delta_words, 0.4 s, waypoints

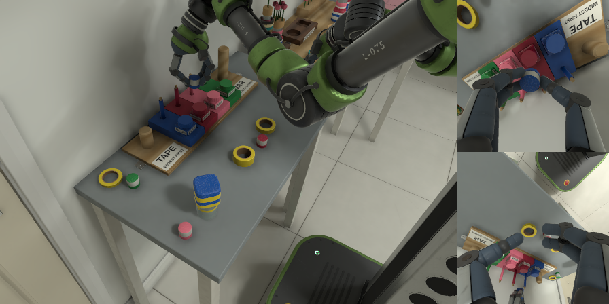R 241 539 756, -16 99 -1, 22 2 -98, 26, tips 0 -22 129, 12 21 131, -12 20 130. L -76 533 767, 2 100 2, -92 3 -40, 19, tips 0 16 144, 12 -20 146, -12 -20 146. Base. Camera 689, 2 72 69, 100 -3 0

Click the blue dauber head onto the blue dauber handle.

R right 0 open 1t500500500i500500500m500500500 L left 93 up 3 near 13 ccw 4 close 15t500474487i500523490m500523491 B500500500
